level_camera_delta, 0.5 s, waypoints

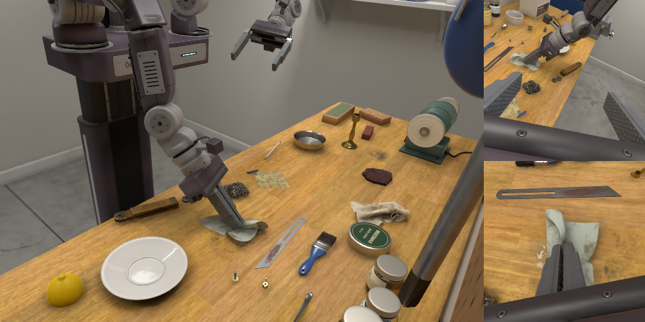R 18 477 580, 59 78 -20, -32 0 -95, 2. L 49 215 951, -39 44 -81, -91 -8 40, 110. Camera 1395, 3 49 87, 100 -6 0

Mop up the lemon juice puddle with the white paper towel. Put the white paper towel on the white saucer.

R496502479500500501503 L500500500500500500500
